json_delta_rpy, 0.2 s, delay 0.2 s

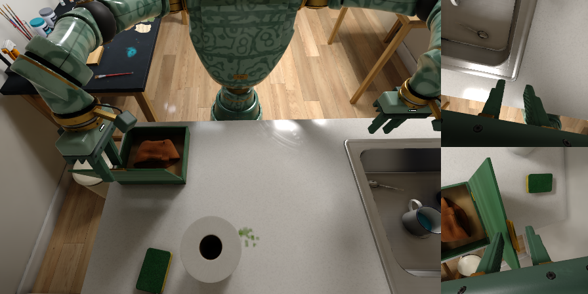R 671 -298 256, 28 1 -96, 96 0 28, 34. L 514 360 153, 0 -1 -100, -1 -100 1, 30. Base. Camera 858 -59 662, -50 -3 -87, 0 100 -3

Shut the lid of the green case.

{"right": {"position": {"x": -30.4, "y": 0.2, "z": 3.2}, "rotation": {"roll": -0.2, "pitch": -1.5, "yaw": 0.0}}}
